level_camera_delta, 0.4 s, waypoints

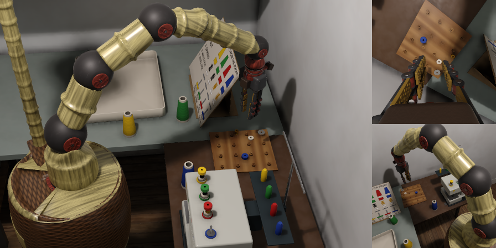R 234 1309 1467, -1 100 -1, -66 0 75, 35. Base. Camera 1521, 0 69 73, 100 0 0

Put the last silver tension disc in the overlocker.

R565538572500483499500 B500500500
